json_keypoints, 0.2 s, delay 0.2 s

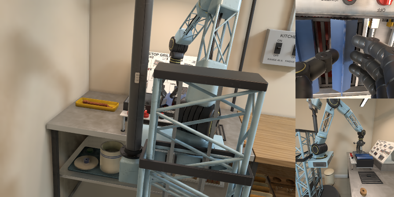R 583 140 211, 1 9 -100, 2 100 9, 20, tips 0 -23 176, 30 20 179, 0 20 178, -30 20 179. Base. Camera -841 68 671, 94 12 -33, 16 -98 8
{"arm": {"points": [582.1, 128.8, 330.3, 582.4, 119.8, 209.0, 583.1, 159.2, 212.5], "thumb": [0.0, -22.8, 176.2], "index": [30.3, 20.4, 178.8], "middle": [0.0, 20.1, 178.5], "ring": [-30.3, 19.9, 178.6]}, "base": [0.0, 0.0, 0.000]}

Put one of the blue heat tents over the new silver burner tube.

{"arm": {"points": [581.7, 128.5, 310.2, 582.1, 123.7, 189.3, 582.7, 154.8, 192.1], "thumb": [0.0, -16.9, 173.8], "index": [30.3, 15.5, 177.2], "middle": [0.0, 15.6, 176.9], "ring": [-30.3, 14.9, 176.8]}}
